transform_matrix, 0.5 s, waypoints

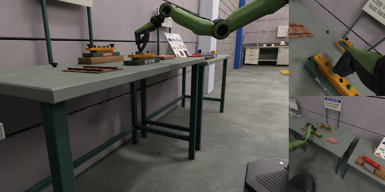R 724 -376 934, 10 -4 -99, 88 -47 11, 0, tips 15 44 123, 17 52 126, 6 44 63, -10 42 57. Base. Camera 968 636 944, -24 -94 -24, -97 25 -2
matrix: 0.473 0.875 0.101 0.724 0.881 -0.472 -0.043 -0.376 0.009 0.109 -0.994 0.934; gripper: 0.000; thumb: 0.015 0.044 0.123; index: 0.017 0.052 0.126; middle: 0.006 0.044 0.063; ring: -0.010 0.042 0.057
base: 0.000 0.000 0.000

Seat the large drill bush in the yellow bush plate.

matrix: 0.471 0.879 0.077 0.725 0.882 -0.469 -0.043 -0.378 -0.002 0.088 -0.996 0.934; thumb: 0.017 0.058 0.118; index: 0.020 0.033 0.118; middle: 0.006 0.045 0.063; ring: -0.010 0.043 0.056
